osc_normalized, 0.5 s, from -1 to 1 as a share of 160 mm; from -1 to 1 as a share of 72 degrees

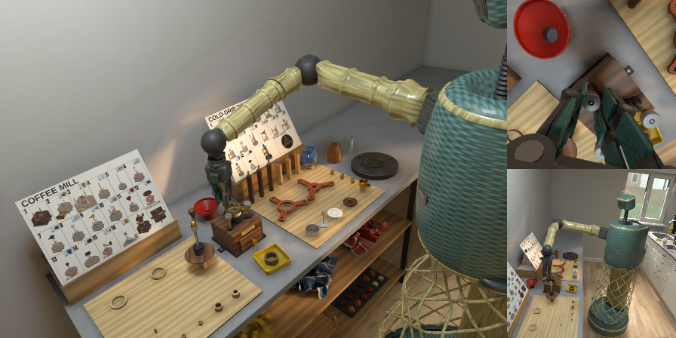R 782 -307 170, 0 0 -100, -96 27 0, 23. Base. Camera 585 813 968, 6 -85 -52, -99 0 -11

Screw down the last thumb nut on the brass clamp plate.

[0.000, 0.000, 0.000, -0.002, 0.002, 0.077, 0.31, 0.000, 0.000, 0.000]
